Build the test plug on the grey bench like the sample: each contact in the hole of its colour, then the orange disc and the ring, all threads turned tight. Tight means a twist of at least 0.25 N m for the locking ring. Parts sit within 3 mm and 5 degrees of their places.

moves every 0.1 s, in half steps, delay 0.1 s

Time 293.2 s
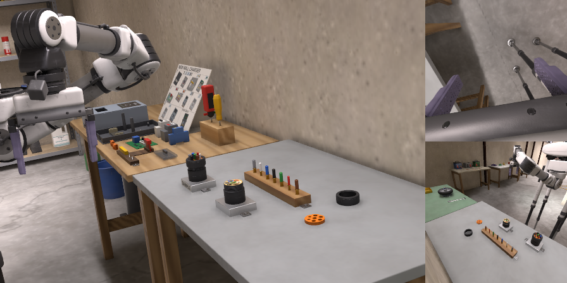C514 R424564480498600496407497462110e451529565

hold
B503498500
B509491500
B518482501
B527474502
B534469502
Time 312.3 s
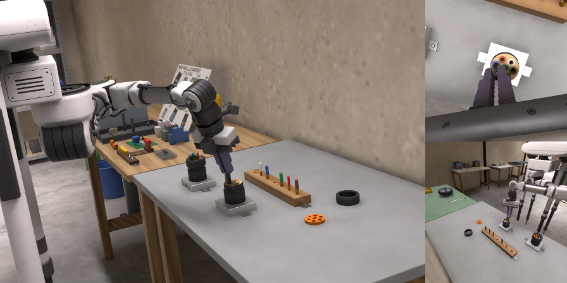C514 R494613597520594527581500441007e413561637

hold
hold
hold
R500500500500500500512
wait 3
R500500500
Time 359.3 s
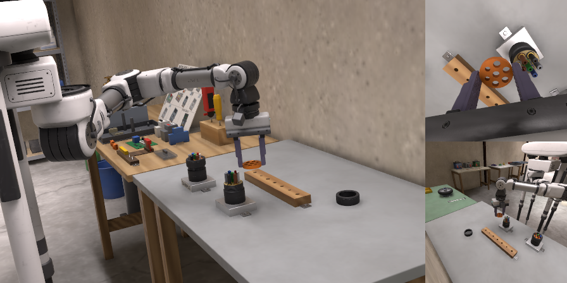C514 R507608591500600500401500488047e427554635

R455500517498424501500
R461500515500436500500
R474508510500456500500
R485514506500476500500
R494510500500490500500
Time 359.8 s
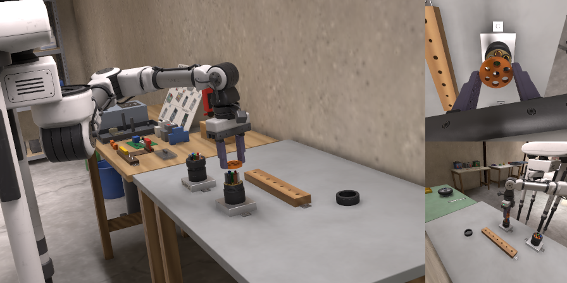C514 R497609595500600500423500436047e417553636

hold
R500500500
hold
hold
R503504501
R503508501
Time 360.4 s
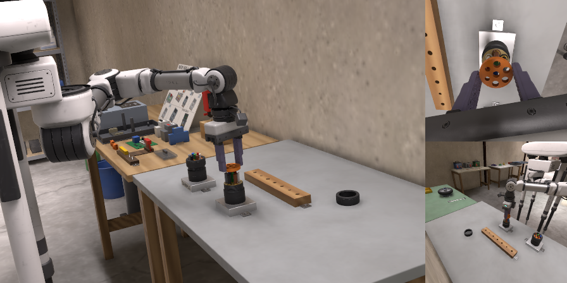C514 R497610595500600500425500434047e417553636

R501510502
R500510500
R500512500
R500512500
R500512500
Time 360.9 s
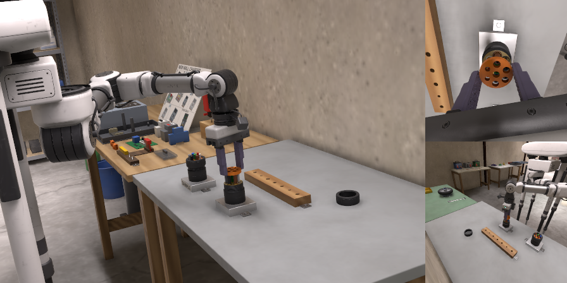C514 R497613595500600500424500434047e417555636

R500512500
R500510500
R500510500e502498499
R500512500
R500512500
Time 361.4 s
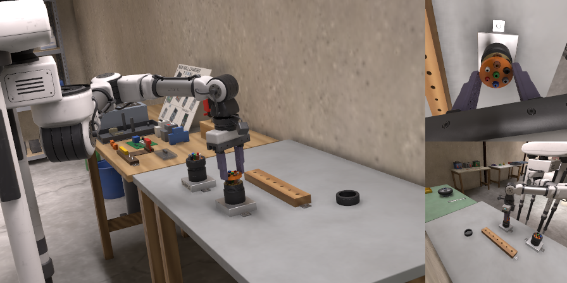C514 R497616595500600500425500434047e417556636

R500510500
R500510500
R500512500
R500512500
hold
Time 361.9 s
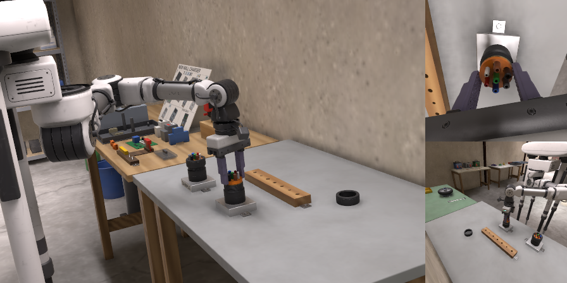C514 R497619595501600500425500434047e417557636

hold
hold
hold
R500500500
hold
hold
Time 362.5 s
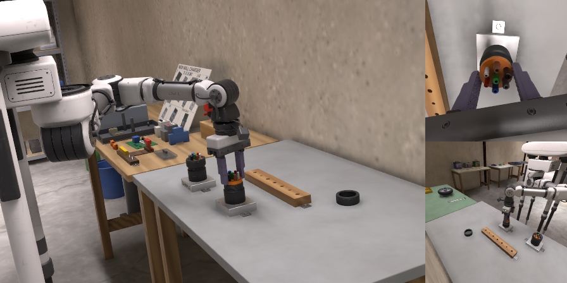C514 R497619595500600500425500434047e417558636

hold
R500500500500500500513
hold
hold
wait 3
R500498500
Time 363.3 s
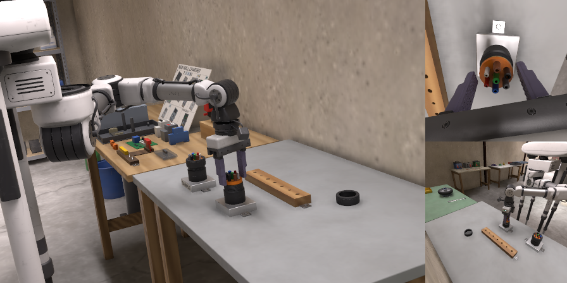C514 R497619595500600500425500434060e417557636

R500486500500508500500
R503470501500516500524
R514452499500526500500
R535442495500532500500
R566460494501526502500
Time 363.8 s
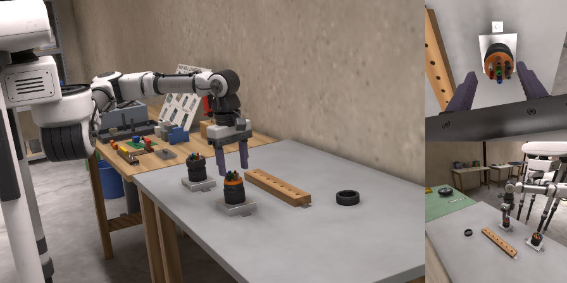C514 R499611595501600500416500446063e418555636

R594486489501514502500e593488481
R606500486500508500500e601492473
R609500488499508498500
R609502488501508497500
R609502488502506499500
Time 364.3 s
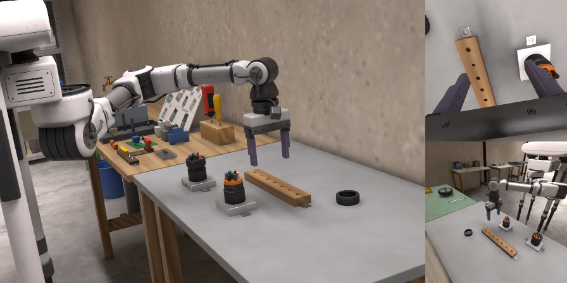C514 R528607591500600500409500458084e447554628

R609504488500506500500e591504452
R607510488499508498500e589504446
R605520489501508497500e584512441
R603532488502506499500e582518434
R593552490502506499500
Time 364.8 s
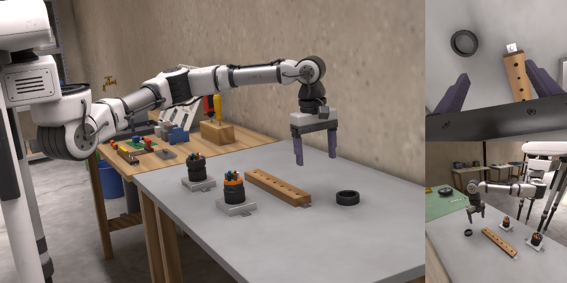C514 R557611588499600499406499465084e471556612

R578566491501506497500
R552574497
R530572499501502497500
R513556501
R504538500
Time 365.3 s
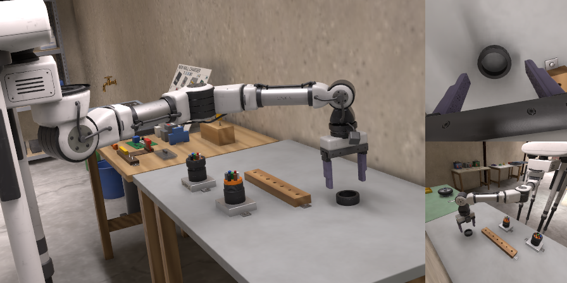C514 R570627587500600500405500468084e481565603

R500520500
R500506500
hold
hold
R501512502500500500486
R501524504e501508497
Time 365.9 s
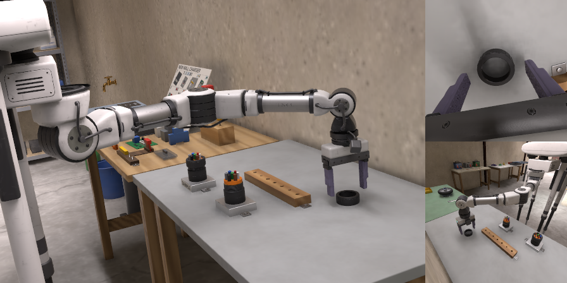C514 R570631587500600500405500468084e481568602

R501528502e503506497
R498524501
R498516501
hold
hold
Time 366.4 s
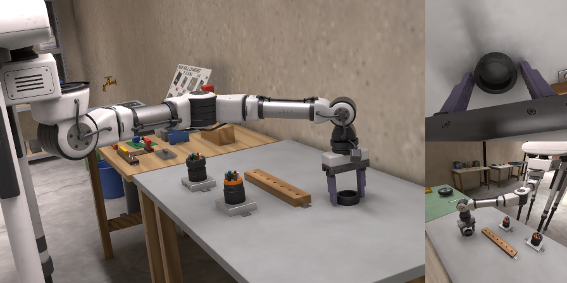C514 R570637587500600500405500468070e481570602

R500498500500500500476
hold
R500500500
hold
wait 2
R500484500
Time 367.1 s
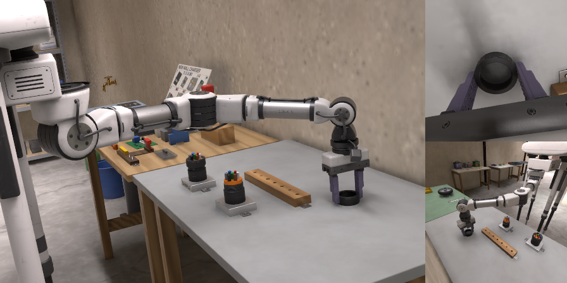C514 R570637587500600500405500468057e481570602

R500464500
R498438501
R492418501
R477408502e479452523
R458410503e466446535
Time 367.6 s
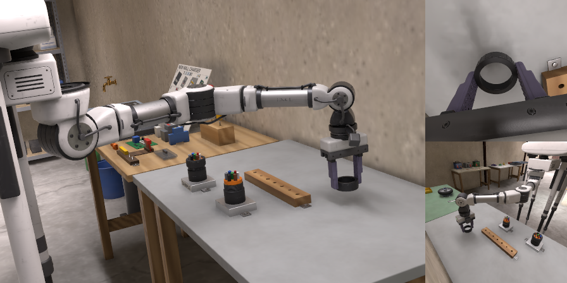C514 R569622587501600500405501468057e479562605

R432426507
R411450509
R401470511498502501500
R395488511e417488562
R393498512e413492558
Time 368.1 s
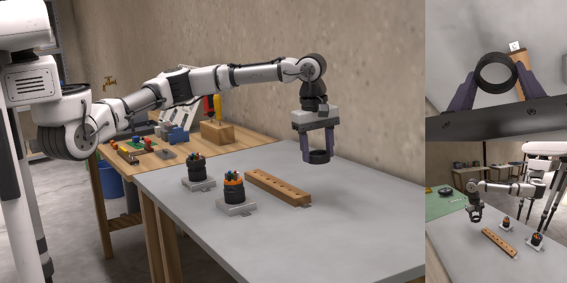C514 R547607589501600500405501469057e460554621

R391502512e411500552
R390502511e412500543
R392502510499502503500e408500538
R393502512e407502532
R397500512e405500526
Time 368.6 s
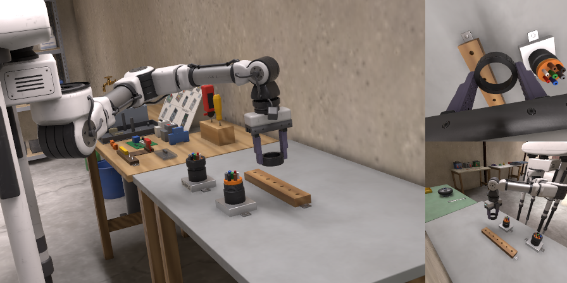C514 R518607592501600500405501470057e435554633

R409500510
R423502506
R448510505
R474514504
R490510502
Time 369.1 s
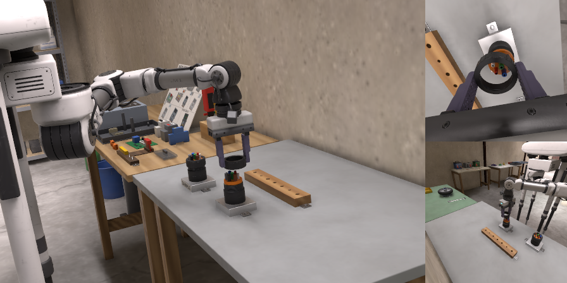C514 R498608595500600500405500470057e418555636

R496504500
hold
hold
hold
R500504500
R500508500
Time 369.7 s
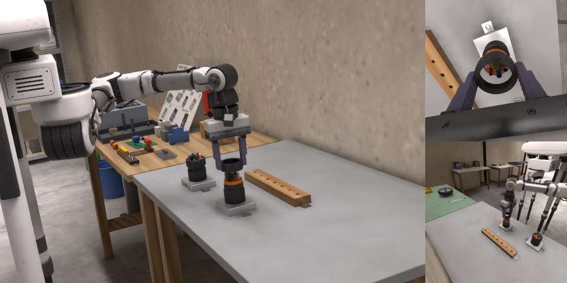C514 R497609595500600500405500470057e418556636

R500510500
R500512500
R500512500
R501510502
R501510502
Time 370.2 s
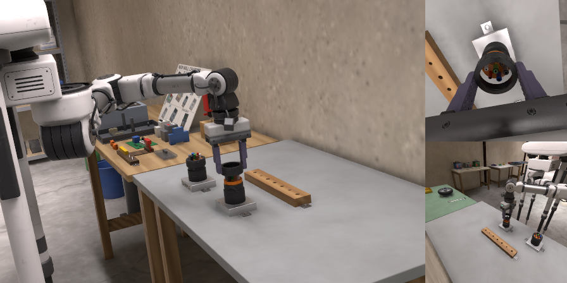C514 R497612595500600500405500470057e418557636

R500512500
R499512498
R500510500
R500510500
R500512500
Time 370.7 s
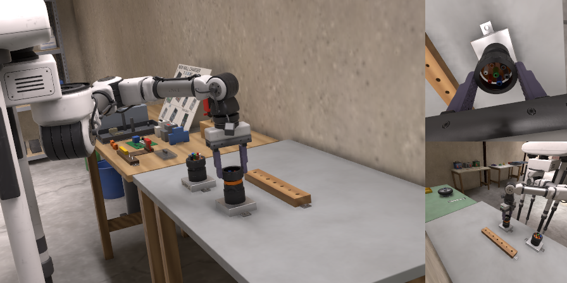C514 R497615595500600500405500470057e418559637

R500512500
R500512500
R500516500e498502501
R500520500
R500514500
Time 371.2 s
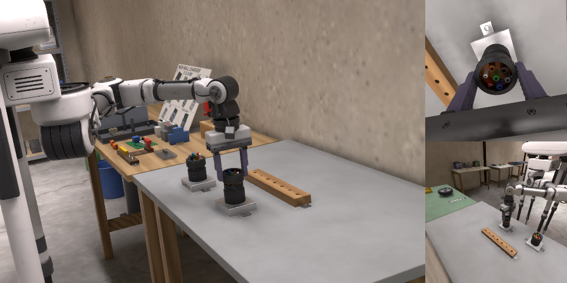C514 R497618595500600500405500470057e418560637

R499504498
hold
hold
R500504500500530500500
R500504500500562500500
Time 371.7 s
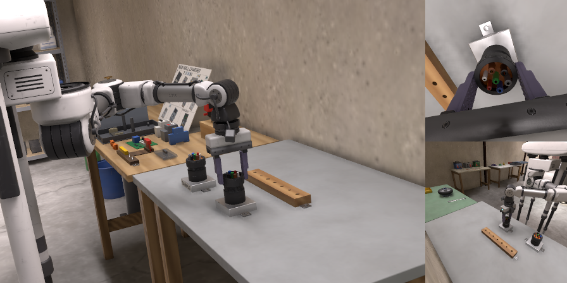C514 R497619595500600500404500472057e417561637

R499504498501586502500e504500499
R499504498503600501500
R499504498503606501500
R499504498501606502500e504502500
R499504498501608502500
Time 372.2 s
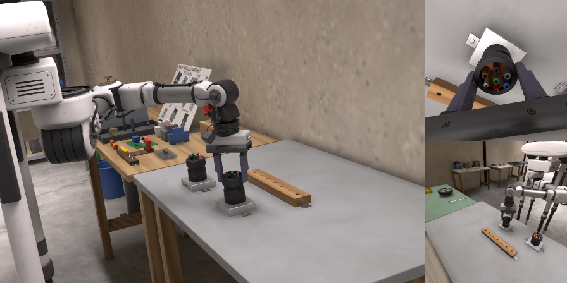C514 R497619595501600500416501554057e417562637

R499504498503608501500
R499504498502606499500e500508500
R500506500500606500500
R500506500501606502500e503506501
R500506500503606501500
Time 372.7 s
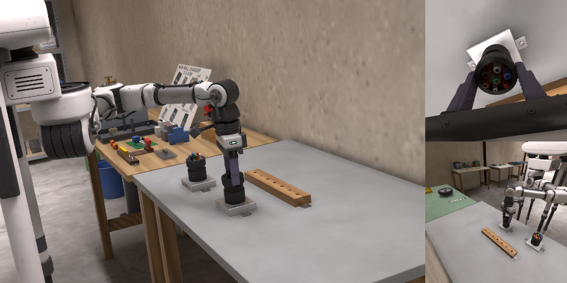C514 R497619595500600499500501600057e418564637

R500506500502606499500e500502500
R497504499500606500500
R498504501500606500500
R498504501500608500500e498504501
R498504501500606500500
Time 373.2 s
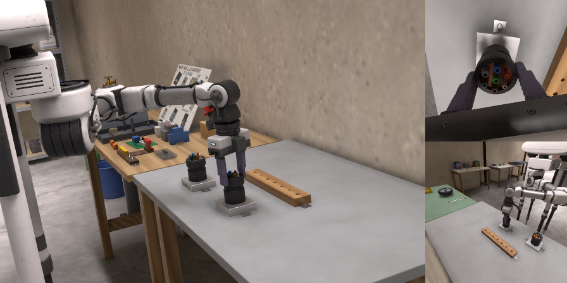C514 R497619595500600500584501555057e418565637

R500504500500606500500
R500504500502606499500e498502501
R500504500500606500500
R500504500500606500500e498498501
R500504500500606500500
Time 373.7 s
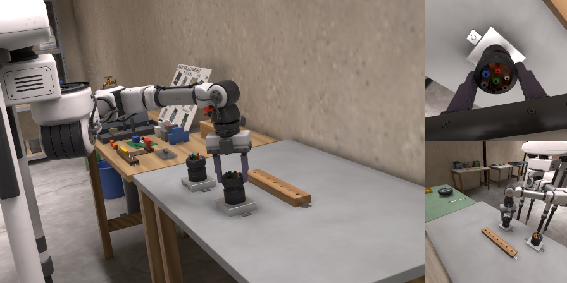C514 R497619595500600500592500460057e418565637

R500504500500606500500
R500504500500606500500e500502500
R502504499500606500500
R502504499502604499500
R502504499502584499500
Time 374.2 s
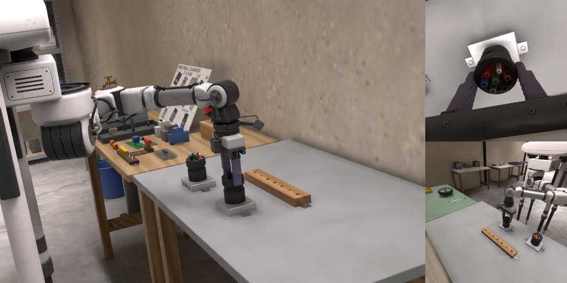C514 R497619595500600500517500401057e418566637

R502504499500558500500e502498499
R502504499500530500500
R502504499502510499500
hold
hold
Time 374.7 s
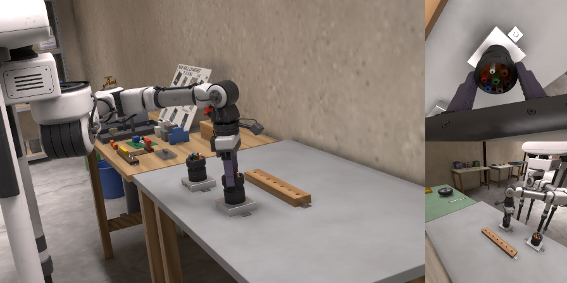C514 R497619595500600500481500402057e418566637

R500500500500500500500
hold
hold
hold
R502500499500500500510
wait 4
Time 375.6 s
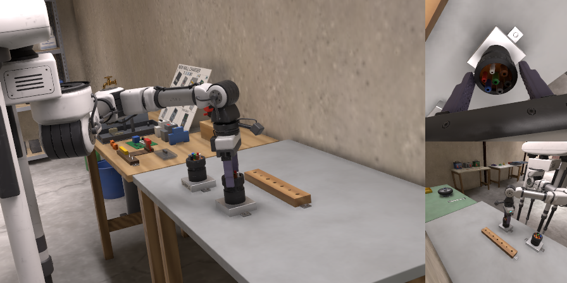C514 R497619595500600499481500402067e418566637

hold
R498500501500490500500
R500502500500464500500
R500502500500436500500
R500500500500414500500e500496500
R500498500500404500500
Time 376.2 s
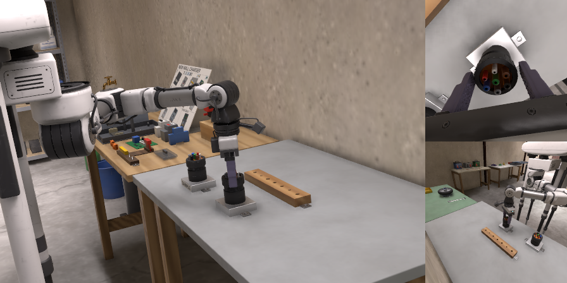C514 R497619595500600500515500401067e418566637

R500498500500400500500
R500500500500398500500e501494502
R500500500500398500500
R500500500500400500500
R500500500500400500500e501492502
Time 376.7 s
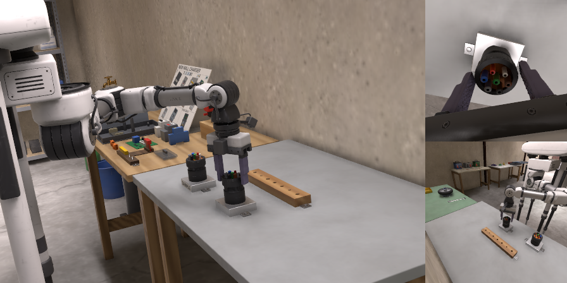C514 R497619595500600500589500454067e418566637

R500500500500398500500
R500500500500398500500
R500502500500398500500e499500503
R500500500500398500500
R500500500499400498500e498496501
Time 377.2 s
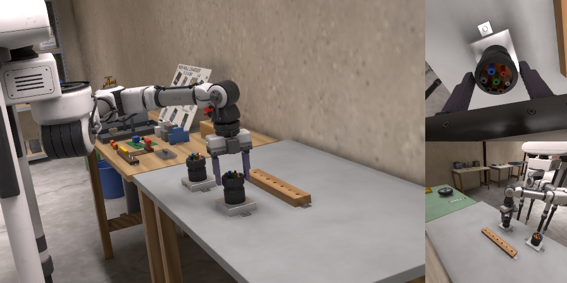C514 R497619595500600500589500546067e418565637

R500500500499400498500
R498500501498398501500e498494501
R500500500498398501500
R500500500500400500500e500494500
R499500498500400500500
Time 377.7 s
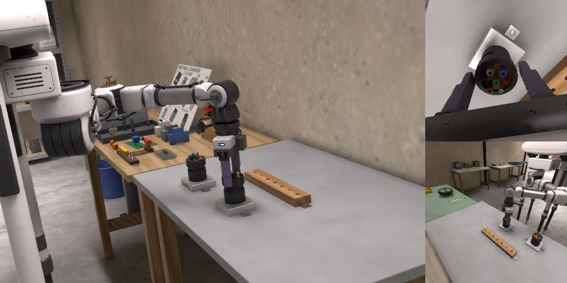C514 R497619595500600500514500599067e417564637

R500500500500398500500
R502500499499398498500
R502500499499398498500
R500500500500400500500
R500500500500408500500
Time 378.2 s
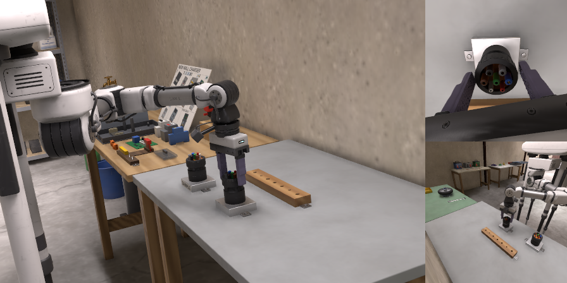C514 R497619595500600500427500569067e418565637

R500500500500428500500
R498500501498452501500
R500500500498478501500
R500500500500494500500
hold
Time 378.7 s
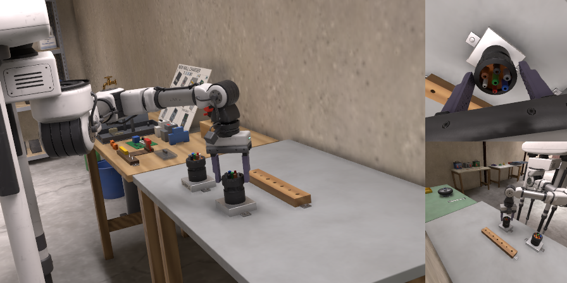C514 R497619595500600500404500527067e418567637

R500500500500500500479
hold
hold
hold
hold
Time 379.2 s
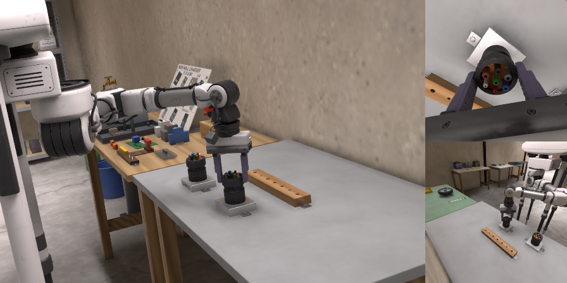C514 R497619595500600500404500527057e418566637

hold
R500500500500512500500
R500500500500542500500
R500500500500570500500
R500500500500592500500
R500500500502604499500
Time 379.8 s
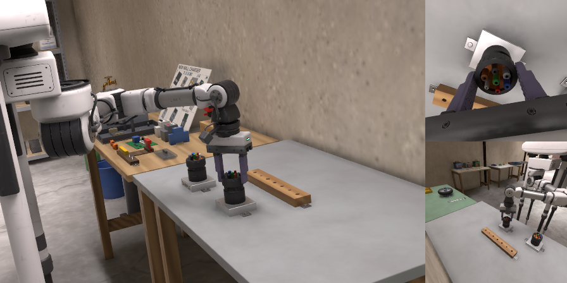C514 R497619595500600500421500561057e418568637

R500500500502608499500
R500500500500610500500
R500500500500610500500
R500500500502610499500e499458503
R500500500502610499500
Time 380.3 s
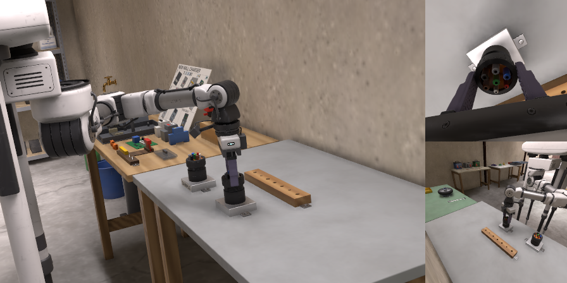C514 R497619595500600499510501599057e418566637

R500500500502610499500
R500500500502610499500e501502502
R500500500502610499500
R500500500502610499500e500502500
R500500500502610499500
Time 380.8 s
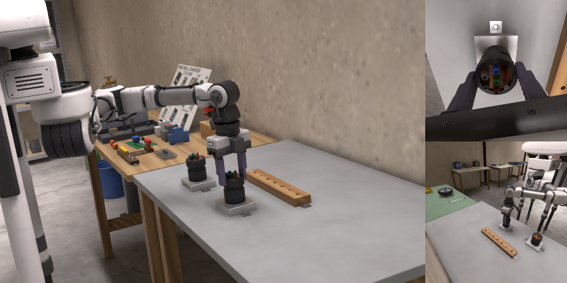C514 R497619595499600499591501542057e418565637

R500500500502610499500e499496503
R500500500502610499500
R499500498502610499500
R499500498501610497500e496500501
R497500499499610498500
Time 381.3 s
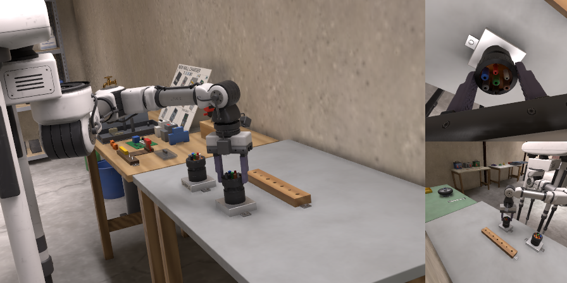C514 R497619595499600500583501444057e418565637

R498500501500610500500
R497500499500610500500e498502501
R497500499500600500500
R497500499500578500500
R498500501500552500500
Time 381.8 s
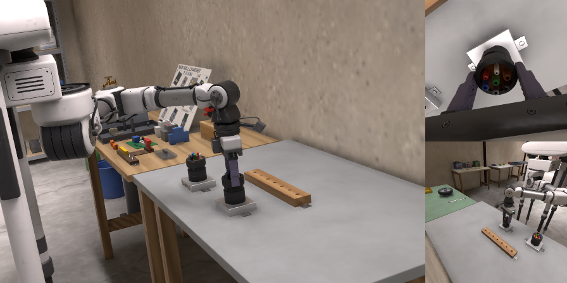C514 R497619595500600500500500400057e418566637

R498500501500524500500
hold
hold
R498500501500500500510
hold
hold
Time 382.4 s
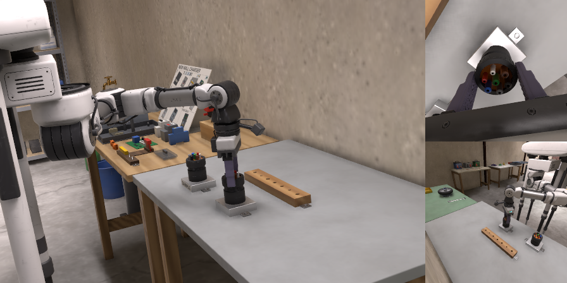C514 R497619595500600500483500401057e418567637

hold
R500500500500488500500e496492501
R502500499500458500500
R500500500500430500500
R500502500500408500500e502500499
